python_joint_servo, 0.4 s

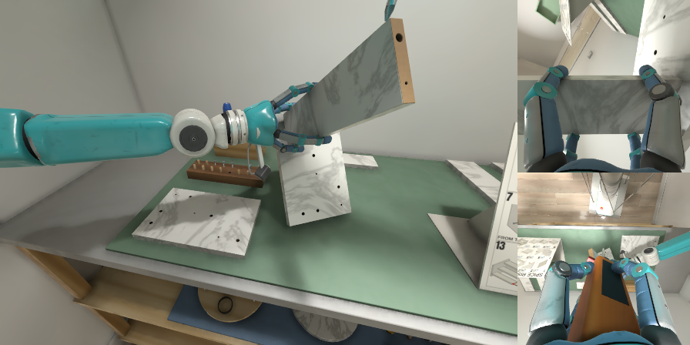R joints 117 29 -65 83 118 -103 29, 360 12 546, 0 0 -100, 56 83 0, 36, tips 0 -25 122, 24 0 122, 0 25 122, -26 0 122. L joints 32 41 -51 97 56 3 -15, 539 83 259, 64 -77 -1, 11 11 -99, 115, tips 0 68 123, 68 0 122, 0 -60 126, -60 0 126. Torso joints 619. Base. Head 22 35. Camera 159 33 391, 77 30 -57, 37 -93 0
right.servo_j([2.044, 0.499, -1.141, 1.450, 2.057, -1.796, 0.514])
right.gripper.move(0.036)
right.move_thumb(0.000, -0.025, 0.122)
right.move_index(0.024, 0.000, 0.122)
right.move_middle(0.000, 0.025, 0.122)
right.move_ring(-0.026, 0.000, 0.122)
left.servo_j([0.559, 0.717, -0.894, 1.695, 0.981, 0.061, -0.257])
left.gripper.move(0.115)
left.move_thumb(0.000, 0.068, 0.123)
left.move_index(0.068, 0.000, 0.122)
left.move_middle(0.000, -0.060, 0.126)
left.move_ring(-0.060, 0.000, 0.126)
torso.move(0.619)
base.move(0.000, 0.000, 0.000)
head.move(0.376, 0.603)

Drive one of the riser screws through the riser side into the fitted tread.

right.servo_j([2.046, 0.500, -1.140, 1.452, 2.059, -1.797, 0.517])
right.gripper.move(0.022)
right.move_thumb(0.000, 0.012, 0.094)
right.move_index(-0.022, 0.000, 0.078)
right.move_middle(0.000, -0.021, 0.079)
right.move_ring(0.021, 0.000, 0.080)
left.servo_j([0.760, 0.749, -1.285, 1.438, 1.084, 0.436, 0.324])
left.gripper.move(0.101)
left.move_thumb(0.000, 0.013, 0.120)
left.move_index(0.021, 0.016, 0.121)
left.move_middle(-0.007, -0.015, 0.122)
left.move_ring(0.009, 0.013, 0.107)
